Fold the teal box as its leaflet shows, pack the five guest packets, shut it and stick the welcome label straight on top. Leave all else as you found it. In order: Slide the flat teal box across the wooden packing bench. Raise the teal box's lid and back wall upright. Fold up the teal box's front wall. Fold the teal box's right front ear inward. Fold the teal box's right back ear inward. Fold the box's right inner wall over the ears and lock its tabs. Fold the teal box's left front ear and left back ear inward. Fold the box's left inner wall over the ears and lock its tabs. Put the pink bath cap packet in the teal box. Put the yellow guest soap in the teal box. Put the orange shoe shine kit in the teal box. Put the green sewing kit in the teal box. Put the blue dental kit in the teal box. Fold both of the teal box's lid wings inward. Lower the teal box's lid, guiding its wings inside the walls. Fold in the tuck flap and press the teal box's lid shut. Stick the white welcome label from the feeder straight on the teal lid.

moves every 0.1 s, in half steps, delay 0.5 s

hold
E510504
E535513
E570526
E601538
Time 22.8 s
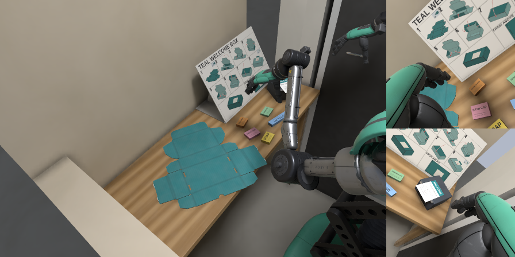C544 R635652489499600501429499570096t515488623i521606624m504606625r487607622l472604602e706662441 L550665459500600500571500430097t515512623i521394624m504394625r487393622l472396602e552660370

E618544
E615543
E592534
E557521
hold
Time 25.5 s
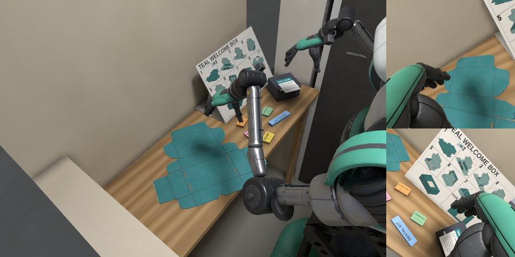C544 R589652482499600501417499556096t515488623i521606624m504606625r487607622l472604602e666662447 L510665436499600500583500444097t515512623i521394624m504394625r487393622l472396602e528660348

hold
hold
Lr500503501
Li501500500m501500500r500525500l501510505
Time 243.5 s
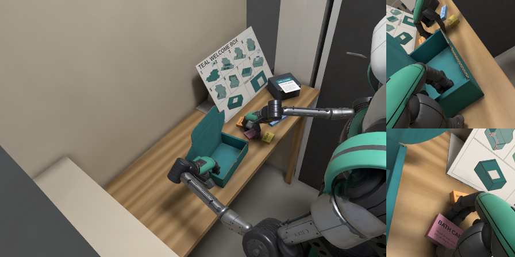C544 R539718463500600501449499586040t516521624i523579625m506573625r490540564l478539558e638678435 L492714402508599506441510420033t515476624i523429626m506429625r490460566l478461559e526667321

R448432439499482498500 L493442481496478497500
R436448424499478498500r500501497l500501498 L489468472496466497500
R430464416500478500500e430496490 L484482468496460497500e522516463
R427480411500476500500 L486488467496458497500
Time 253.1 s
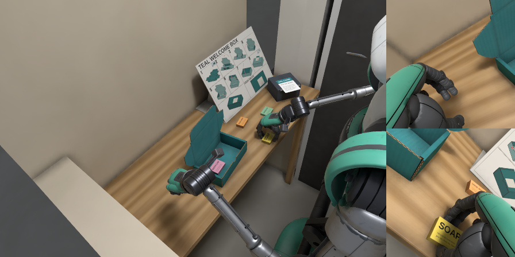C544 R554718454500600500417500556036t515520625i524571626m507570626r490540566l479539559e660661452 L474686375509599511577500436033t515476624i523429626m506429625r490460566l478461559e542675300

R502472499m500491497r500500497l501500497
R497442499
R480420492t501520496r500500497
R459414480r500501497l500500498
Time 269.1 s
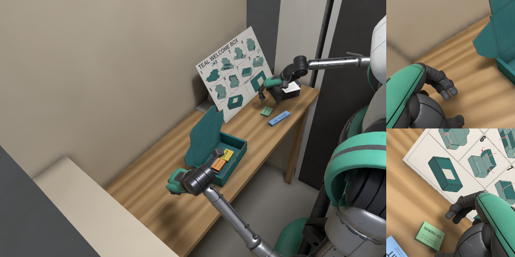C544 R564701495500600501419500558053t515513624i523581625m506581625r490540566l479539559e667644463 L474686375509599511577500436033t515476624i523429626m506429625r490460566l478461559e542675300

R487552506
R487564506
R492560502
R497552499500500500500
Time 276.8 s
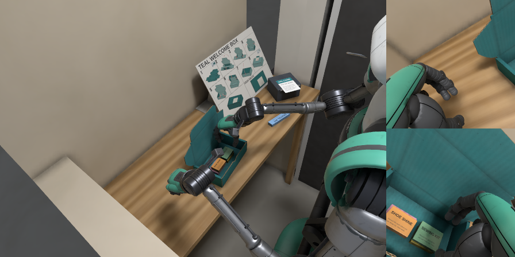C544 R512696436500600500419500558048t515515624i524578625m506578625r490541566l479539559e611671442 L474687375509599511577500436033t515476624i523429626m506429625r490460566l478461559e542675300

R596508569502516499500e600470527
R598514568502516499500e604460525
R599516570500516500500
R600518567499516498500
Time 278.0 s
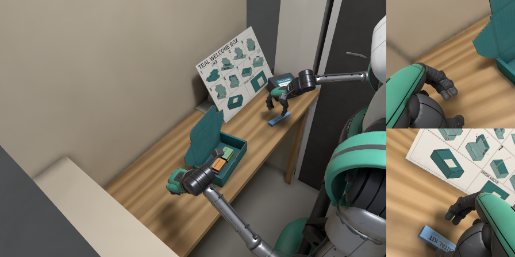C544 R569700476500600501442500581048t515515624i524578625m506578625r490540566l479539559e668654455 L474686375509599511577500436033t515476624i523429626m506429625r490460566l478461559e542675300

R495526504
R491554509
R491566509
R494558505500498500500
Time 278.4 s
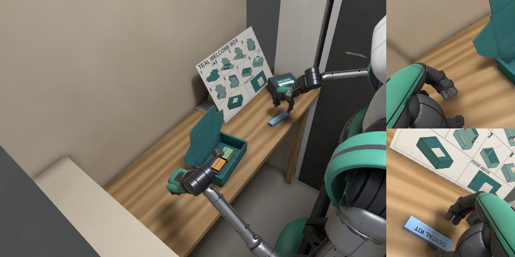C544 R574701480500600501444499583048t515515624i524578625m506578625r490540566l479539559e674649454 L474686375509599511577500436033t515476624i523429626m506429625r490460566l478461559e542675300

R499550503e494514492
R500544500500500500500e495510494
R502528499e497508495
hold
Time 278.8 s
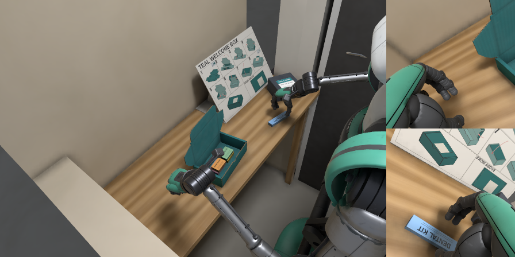C544 R573709481501600501444500583048t515515624i524578625m506578625r490540566l479539559e672653452 L474686375509599511577500436033t515476624i523429626m506429625r490460566l478461559e542675300

hold
Ri500501500
hold
Rt500505500i500495500m500495500
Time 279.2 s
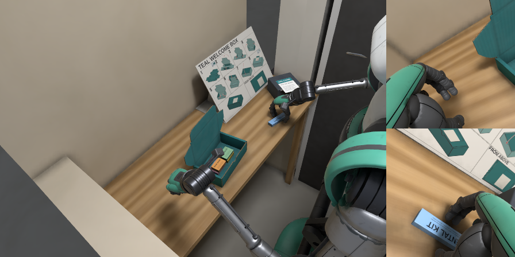C544 R573718482501600500444500583048t515515624i524578625m506578625r490540566l479539559e671655451 L474686375509599511577500436033t515476624i523429626m506429625r490460566l478461559e542675300

Ri500495500
Rm500495500
Rt500504500i500495500m500495500
Rt500504500m500495500
Ri500496500m500495500
Rt500504500i500495500m500495500
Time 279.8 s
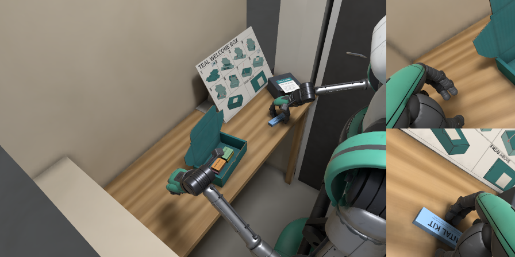C544 R573718482501600501444500583046t515516624i524578625m506577625r490540566l479539559e671655451 L474686375509599511577500436033t515476624i523429626m506429625r490460566l478461559e542675300

Rt500504500m500495500
Rt500504500i500495500m500495500
Rt500504500i500495500m500495500
Rt499499500i500495500m500500499
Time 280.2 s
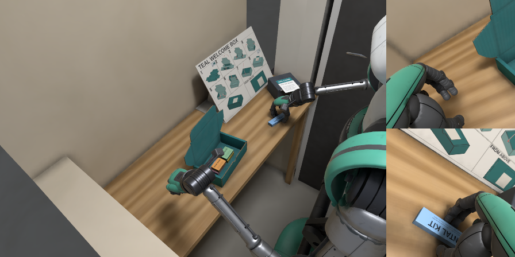C544 R573718482501600501444500583034t515522624i524571625m506570625r490540566l479539559e671655451 L474686375509599511577500436033t515476624i523429626m506429625r490460566l478461559e542675300

Rt500503499i500499499m500498499
Rt500511497i499497498m500496498r500500498l500501499
Rt502519495i499495498m499492497r500500497l501500497
R500484500t502520495i499492498m499491497
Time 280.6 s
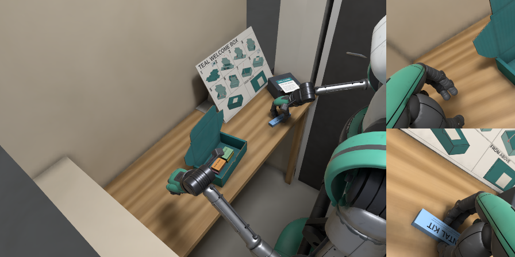C544 R573718482501600501444500583025t516526624i524566625m506565625r490540566l479539559e671655451 L474686375509599511577500436033t515476624i523429626m506429625r490460566l478461559e542675300

R500458500t502518495r500500497l501501497
R494436496r500500497l501500497
R482426486500498500500m500490496
R463434469500494500500r500500497l500500498
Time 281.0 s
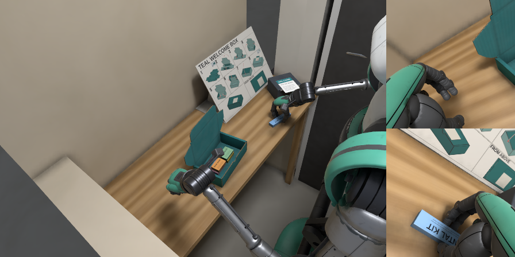C544 R573718482501600501444500583022t515527624i524564625m507564625r490540565l479539559e671655451 L474686375509599511577500436033t515476624i523429626m506429625r490460566l478461559e542675300

R440450451500490500500
R424466437499488498500t501517495r500501497l500501498
R417472431498486501500
R416472430498486501500
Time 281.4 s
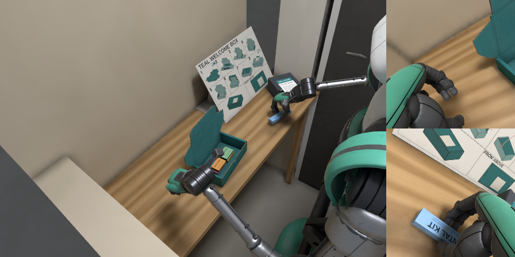C544 R572711482501600501444500583021t516528624i524564625m506564625r490540562l479540556e671653453 L474686375509599511577500436033t515476624i523429626m506429625r490460566l478461559e542675300

R419476431498486501500r499501498l500501499
R417482431500486500500
R416490430500486500500
R416496428500486500500r500502499l500501499
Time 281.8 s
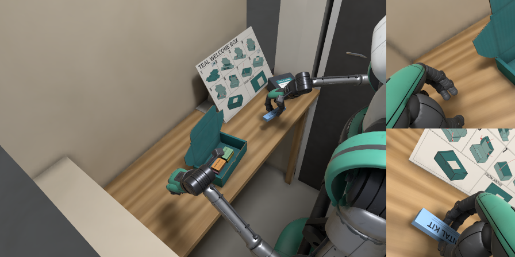C544 R560700471501600501438500579021t516528624i524564625m506563625r491541558l479540553e659660454 L474686375509599511577500436033t515476624i523429626m506429625r490460566l478461559e542675300

R417500427498486501500e413518478
R418502429498486501500
R416502430499488503500
R416504430499488503500
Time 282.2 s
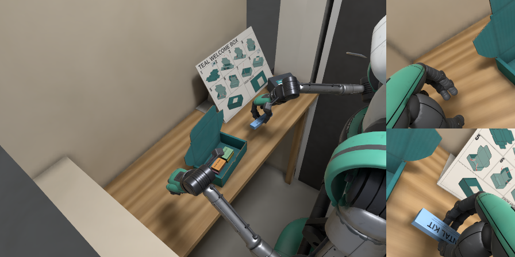C544 R546696459501600501432500573021t516528624i524564625m506563625r490542557l479541552e645667452 L474686375509599511577500436033t515476624i523429626m506429625r490460566l478461559e542675300

R416504430501486502500
R423502433500486500500
R433500441500488500500
R454500460
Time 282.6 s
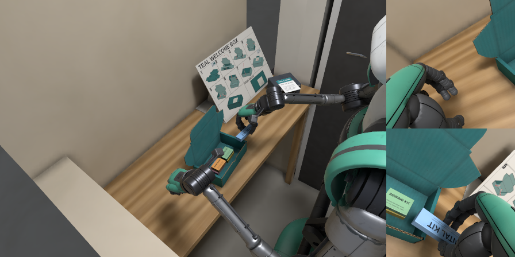C544 R529696445502600500425501566021t516528624i524564625m506563625r490543556l478542551e627671447 L474686375509599511577500436033t515476624i523429626m506429625r490460566l478461559e542675300

R478502482499496503500
R496500495
hold
hold
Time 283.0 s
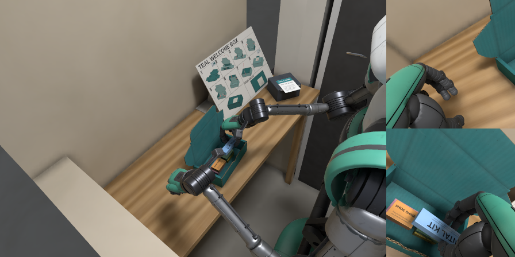C544 R512696431501600501419501559021t516528624i524564625m506563625r490543556l478542551e611672440 L474686375509599511577500436033t515476624i523429626m506429625r490460566l478461559e542675300

R493522508
R484542512
R486552512
R492546506e502500499
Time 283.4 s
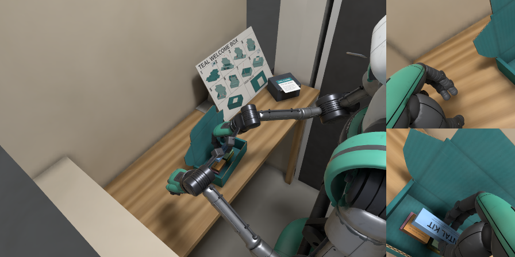C544 R506697425501600501417500556021t516528624i524564625m506563625r490543556l478542551e605671437 L474687375509599511577500436033t515476624i523429626m506429625r490460566l478461559e542675300

R496542502e504502500
R500536500
R502522499
hold
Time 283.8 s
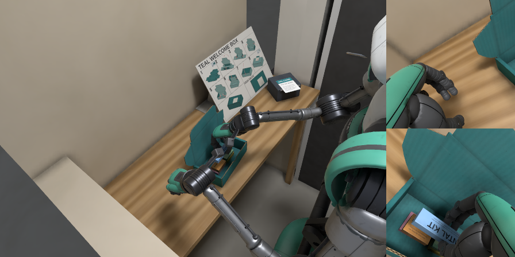C544 R505701427501600500417500556021t516528624i524564625m506563625r490543556l478542551e605671436 L474686375509599511577500436033t515476624i523429626m506429625r490460566l478461559e542675300

hold
hold
Rt500508498i499496499m500495498
Rt500501500i500499500m500499500
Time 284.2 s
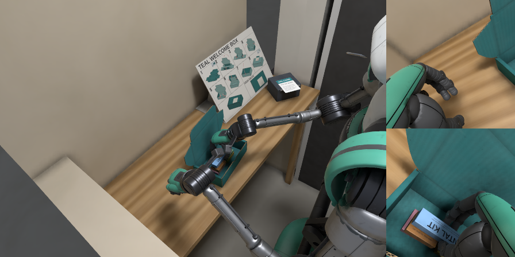C544 R503709428501600500417500556021t516528624i524564625m506563625r490543556l478542551e606672436 L474687375509599511577500436033t515476624i523429626m506429625r490460566l478461559e542675300

Rt500499500i500501500m500501500
Rt500499500i500502500m500502500
Rt500499500i500503500m500503500
Rt500498500i500503500m500503500
Rt500497500i500503500m500503500
Rt500498500
hold
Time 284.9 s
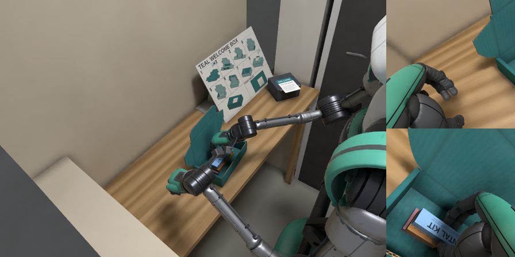C544 R503710428500600500417500556024t516526624i524565625m507564625r490543556l478542551e606672436 L474686375509599511577500436033t515476624i523429626m506429625r490460566l478461559e542675300

Ri500501500m500502500r500499502l500499501
R500484500i500501500r500498506l501498505
R504456498r500498504l500498504
R510428502i500501500r500498507l501498504
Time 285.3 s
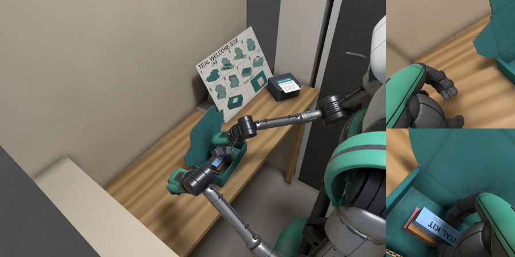C544 R503710428501600500417500556030t516523624i524569625m507568625r490543556l478542551e606672436 L474686375509599511577500436033t515476624i523429626m506429625r490460566l478461559e542675300

R518414509498500501500l500499504
R531416527495502503500r500499505
R546424553491500504500r500500502l500500503
R557432570489500505500r500500501e552492552 L503490514500498500500
R561436579490500507500e560488553 L502474537500496500500
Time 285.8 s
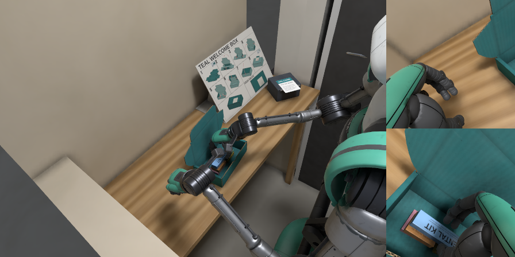C544 R504705427500600500417500556032t515523624i524570625m507570625r490541560l478540555e606672436 L474686375509599511577500436033t515476624i523429626m506429625r490460566l478461559e542675300

R552438584490500507500 L501456562502492499500
R541440592489500505500 L500442578504490498500
R515450595489500505500 L499444589503490496500
R483462593491500504500 L492454597504492498500
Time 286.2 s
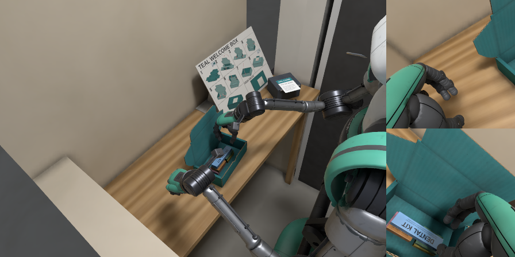C544 R512687436497600495417500556032t516523624i524570625m507570625r490540566l478539559e612670444 L474686375509599511577500437033t515476624i523429626m506429625r490460566l478461559e542675300

R455482576 L484474595502494499500
R436498551 L479496584
R443508526 L481506561
R469506509 L490506529
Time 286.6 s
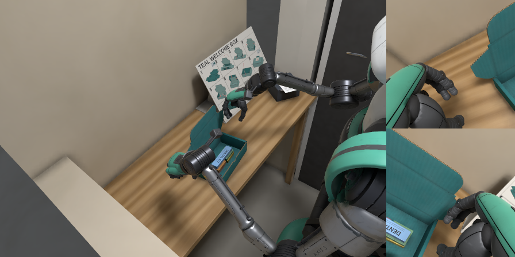C544 R520676451493599489417500556032t515523624i524570625m507570625r490540566l478539559e620668450 L475677388509599513581500441033t515476624i523429626m506429625r490460566l478461559e537674309

R493502499
hold
hold
R499518498 L501518502
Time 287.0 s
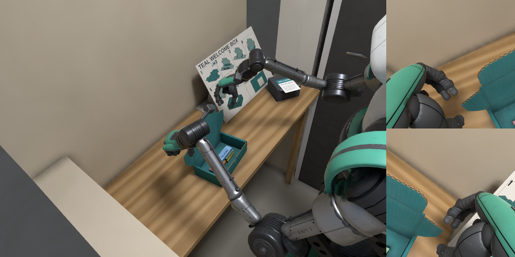C544 R511673464492599486417501556032t515523624i524570625m507570625r490540566l478539559e614663454 L472674406510599514583500444033t515476624i523429626m506429625r490460566l478461559e530670324

R496536495 L502536504
R495546494 L505548506
R496544493 L505544506
R498544492 L505544506
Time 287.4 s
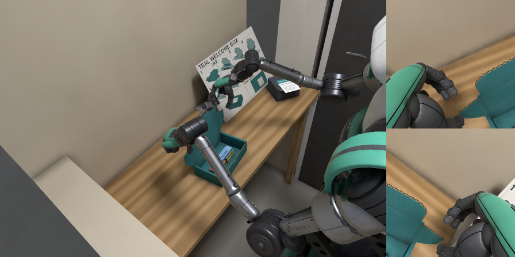C544 R509674465491599486417501556032t515523624i524570625m507570625r490540566l478539559e611662454 L471674408510598514583500444033t515476624i523429626m506429625r490460566l478461559e529669327

R498542492 L504542505
R498528496 L504528503
hold
L500500500
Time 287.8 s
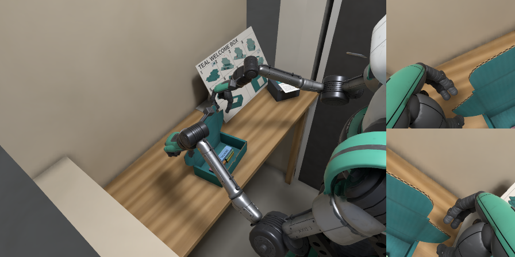C544 R508681464492599486417501556032t515523624i524570625m507570625r490540566l478539559e612664453 L471681409510598514583500444033t515476624i523429626m506429625r490460566l478461559e531670326

hold
hold
Rt499505500i500495500m500495500 Lt500495500i500506500m500505500
hold
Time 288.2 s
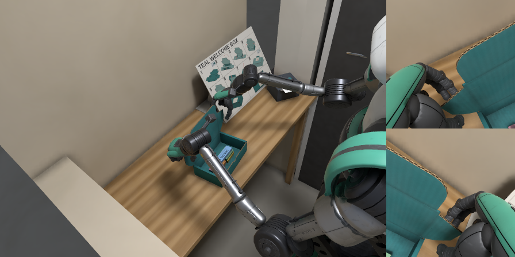C544 R508687463491599486417501556032t515523624i524570625m507570625r490540566l478539559e614666451 L472688410510598514583500444033t515476624i523429626m506429625r490460566l478461559e534672325

Ri500495500 Lt500495500i500506500m500506500
Rt500504500i500495500m500495500 Lt500496500i500506500m500506500
Rt500504500i500495500m500495500 Lt500496500i500506500m500506500
Rt500504500i500495500m500495500 Lt500496500i500507500m500506500
Rt500504500i500495500m500495500 Lt500496500i500507500m500506500
Rt500504500i500495500m500495500 Lt500496500i500507500m500506500
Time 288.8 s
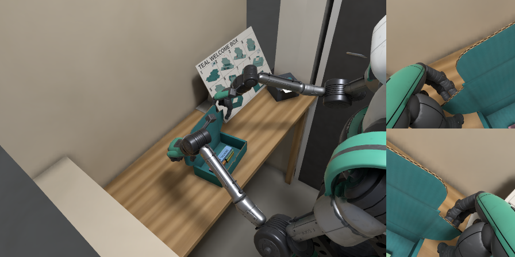C544 R508687463491599486417500556025t515526624i524567625m507567625r490540566l478539559e614666451 L472688410510598514583500444025t515473624i523433626m506433626r490460566l478461559e534672325

Rt500504500i500495500m500495500 Lt500496500i500507500m500506500
Rt500504500i500495500m500495500 Lt499495500i500505499m500506499
Rt500504500i500495500m500495500 Lt499495500
Rt500505500i500495500m500495500 Lt500499500i500503499m500501500
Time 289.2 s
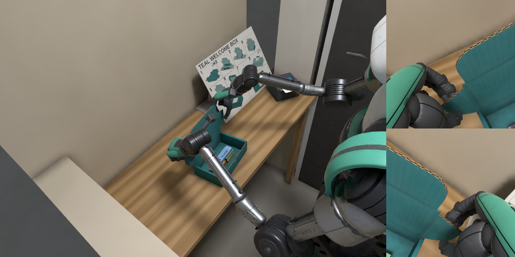C544 R508687463491599486417500556015t515531624i524561625m507561625r490540566l478539559e614666451 L472688410509598514583500444014t515468624i523440626m506440626r490460566l478461559e534672325

Rt500505500 Lt501495498i499505499m500502499r500500499
Rt500503499i499498499m499498499 Lt501491497i498507498m499504498r500500497l501500498
Rt501507497i498497498m499497498r500500498l501500499 Lt501488495i498508497m499505497
Rt501512495i498495497m499495496r500500497l501500497 Lr500500497l501499497
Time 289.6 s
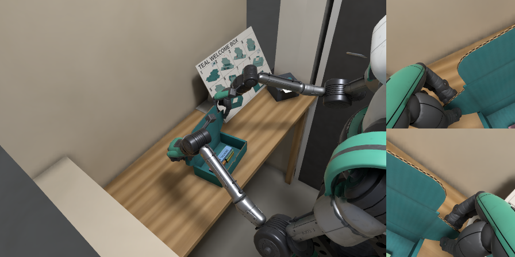C544 R508687463491599486417500556005t515535624i524555626m507555625r490540566l478539559e614666451 L472688410509598514583500444002t515464625i524448626m506447626r490460566l478461559e534672325

Lt501488496m500505498r500500497
Ri499494498m500495497r500500497 Ll500500498
Rr500500497l501501497 Lr500500497l500500498
hold
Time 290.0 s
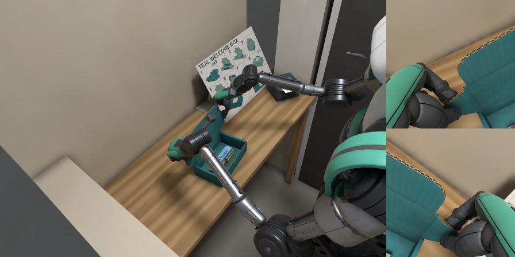C544 R508687463491599486417500556000t515537625i524552626m507552626r490540566l478539559e614666451 L472688410509598514583500444000t515463625i524449626m506448625r490460565l478461559e534672325

Rr500500497 Lr500499497l500499498
Rr500500497l500500498
R501500497498502501500 Lr500499498l500499498
R504500498497506504500 L504500498504494498500
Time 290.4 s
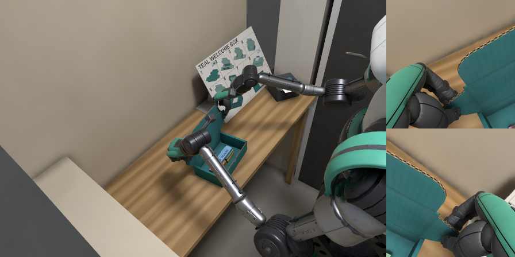C544 R508688463491599486417501556000t515539624i524552625m506552625r490540563l479539556e614666451 L472688410509598514583500444000t515463624i524450626m506449625r490460561l479460556e534672325

R507500496495512507500r499501498l500501499 L506500495509488496500
R513500494490522512500 L511500490515480495500r500499499l500499499e519514480
R515502490487528515500 L514502488520474495500e520514468
R517502489486530518500r500502499l500501499 L516502488522470494500e530518470
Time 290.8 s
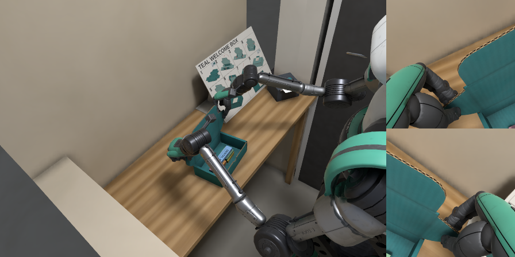C544 R508688463491599486417500556000t515538624i524552625m507552625r491540559l479540553e614666451 L472688410509599514583500444000t515463624i524450626m506449625r490459558l478459553e534672325

R516504488487530520500 L519504489523470493500t502488496r499499499l500500499e540520478
R517506485488528521500 L520506490524470495500e541520475
R515506481488528521500 L522508494525472497500e538516468
R514508480489528523500 L524508495525472497500e543516470
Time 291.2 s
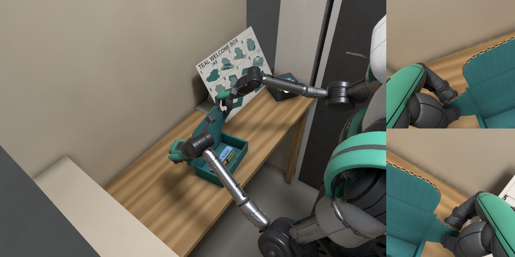C544 R509688462484597483424499565000t515538624i524552625m507552625r490541557l479541552e616668449 L473688409510597522588502452000t515463624i524450626m506449625r490459557l478458552e536674323

R512510479489528523500 L525510497528474498500e547514473
R511510477490528525500t504510497m499493498r500501499 L526510498528474498500t505488497m499507497r500499500e547514473
R510512475490528525500 L528512502527474500500e552512479
R506514472493526526500 L529514504527474500500e555512484
